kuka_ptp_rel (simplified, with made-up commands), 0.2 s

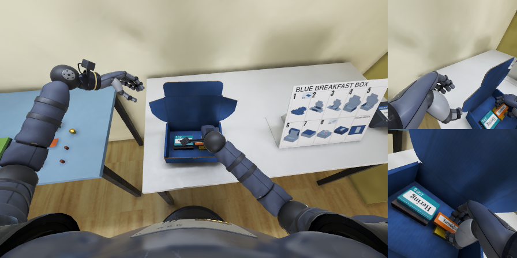R joints 11 12 -43 99 -9 -72 45, 471 -51 43, -1 0 -100, 100 3 -1, 25, tips 15 28 124, 21 68 125, 4 68 125, -12 67 122, -28 65 109. L joints 30 41 -19 88 83 -65 10, 578 224 252, -16 -65 -74, -97 23 0, 50, tips 15 -14 124, 20 -79 125, 4 -80 125, -13 -80 122, -27 -82 109. Torso joints 809. Base. Head 0 58. Camera 119 1 725, 53 0 -85, 0 -100 0

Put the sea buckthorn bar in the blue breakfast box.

R: PTP_REL {A1 0.12, A2 -0.03, A3 -0.36, A4 -0.83, A5 -0.18, A6 0.65, A7 0.46}
R: GRIP(10.5)
L: PTP_REL {A1 -0.08, A2 0.05, A3 0.08, A4 -0.02, A5 0.11, A6 0.00, A7 -0.11}
L: GRIP(50.5)
